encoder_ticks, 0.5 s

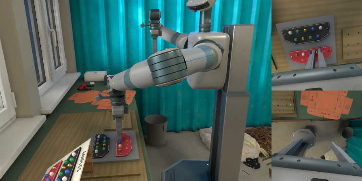R joints 110 57 -67 142 -51 104 -88, 323 -263 335, 0 0 -100, 0 -100 0, 128. L joints 101 65 -120 122 83 -71 67, 476 370 41, 0 0 -100, 17 -98 0, 11. Torso joints 636. Base. Camera 300 1240 537, 10 -95 -29, -99 -10 -3
3302,2699,1282,3659,1468,3234,1044,128,3196,2792,684,3436,2992,1245,2805,11,636,0,0,2048

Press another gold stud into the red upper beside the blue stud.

3305,2698,1284,3660,1472,3234,1046,128,3211,2789,668,3441,2995,1249,2811,22,636,0,0,2048
